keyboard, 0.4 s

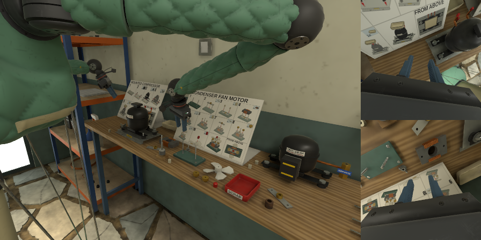R 5 343 941, 8 96 27, -60 -17 78, 39. L -421 254 1276, 48 88 7, 16 0 -99, 39. Base. Camera 459, 0 31 95, 100 0 0

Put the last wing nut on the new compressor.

R> d22 f20 s31 k4 q21 l6
